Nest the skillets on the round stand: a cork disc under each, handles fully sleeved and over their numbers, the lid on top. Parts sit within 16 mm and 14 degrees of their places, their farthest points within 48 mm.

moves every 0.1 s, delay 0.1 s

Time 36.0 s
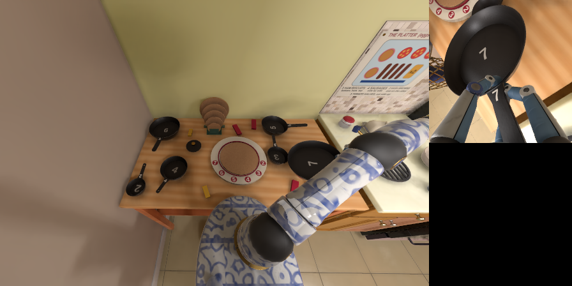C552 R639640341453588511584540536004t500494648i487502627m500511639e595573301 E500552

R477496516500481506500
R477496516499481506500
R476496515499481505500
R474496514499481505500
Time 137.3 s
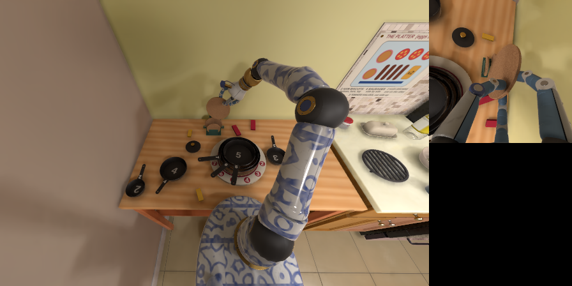C552 R509616407446581524538497593031t500503642i526521648m474521647e555551313 E500552

R516509476487511507500
R516509477487511508500
R516509477487511508500
R516509476487511507500
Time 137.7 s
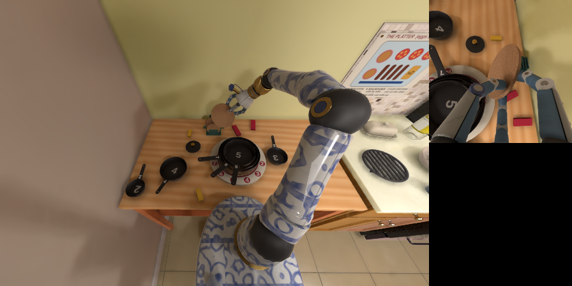C552 R516620397441578519553519583031t500503642i526521648m474521647e559548307 E500552

R516509476486511506500
R516509476486511506500
R515510476486511506500
R515509476486511506500
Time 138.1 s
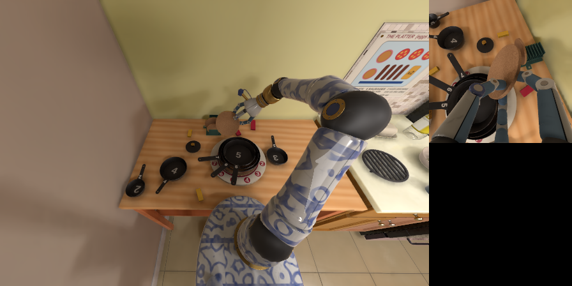C552 R522624386436576514563540567031t500504642i526521648m474521647e562546302 E500552

R515509477486511506500e509500491
R516509476486510506500
R516509476486510506500
R515509476485510505500
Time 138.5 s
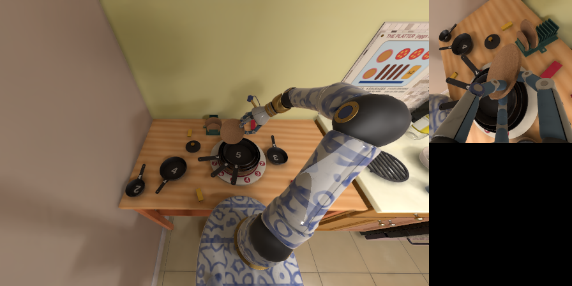C552 R529628375431572510568558545031t500504641i526521648m474521647e565545297 E500552

R515509476485510505500
R515509476485510505500
R515510476484510505500
R514509477485509504500
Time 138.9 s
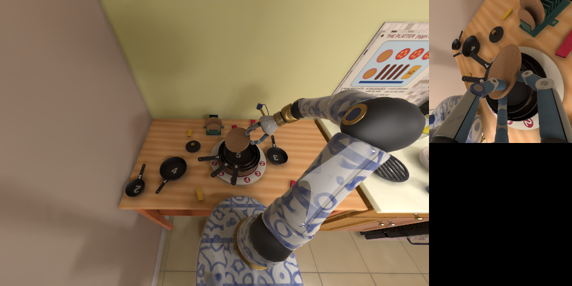C552 R536632365427568505568571520031t500503642i526521648m474521647e567544294 E500552

R512507481487507503500
R509505485490505503500
R505503492495503502500
R502501497498501500500
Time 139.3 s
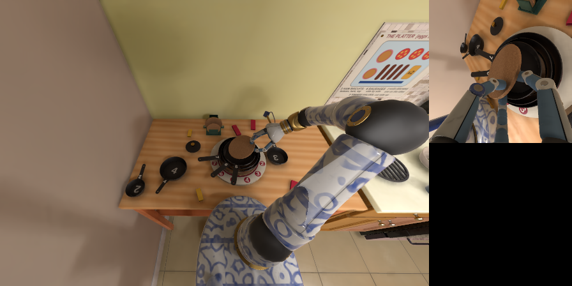C552 R540635357424565501565576500031t500504642i526521648m474521647e569545293 E500552

hold
hold
R500500500
hold
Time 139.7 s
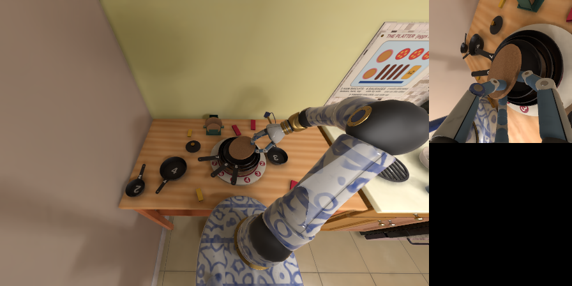C552 R540635357424565501565576499031t500504641i526521648m474521647e569545293 E500552

hold
R499505501
R499512501
R498520502500500501500
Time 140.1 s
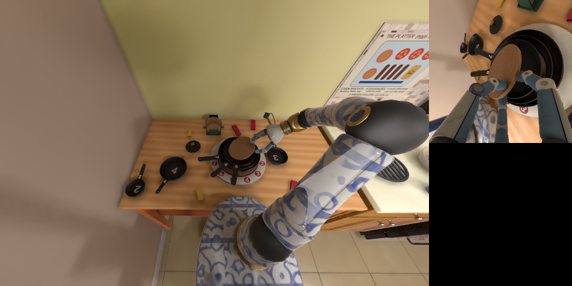C552 R540636357424565501565576499031t500503642i526521648m474521647e570545293 E500552

R497524503
R498523503
R498519501
R499513500
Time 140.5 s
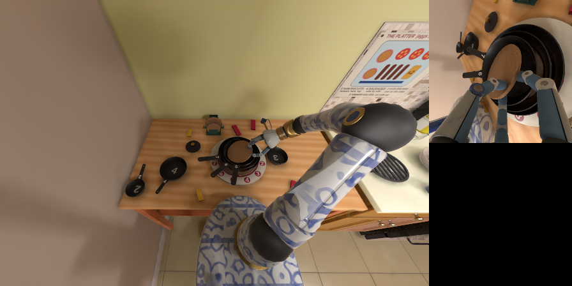C552 R539646358423564501564577499031t500503642i526521648m474521647e574550298 E500552

R499509500
R499505500t500501498i500492498m500492499
Rt500498499i501487496m500486498
Rt500496500i502485496m502484497
